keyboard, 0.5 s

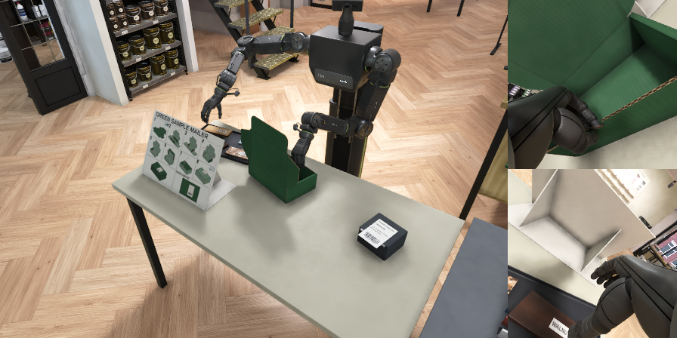R -237 875 1507, -11 99 -11, -71 -16 -69, 70, tips 12 -2 104, 17 81 105, 3 81 105, -11 81 103, -23 80 90. L 145 961 1233, 3 99 -16, 60 11 79, 0, tips 4 -33 102, 17 -40 101, 3 -44 103, -11 -49 102, -23 -51 93. Base. Camera 1023, -3 62 78, 100 5 0

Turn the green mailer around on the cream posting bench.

L> a3 s2 e7 z5 thumb -2 18 5 index 1 -10 3 middle -1 -11 4 ring 0 -7 0 little 0 -8 -1
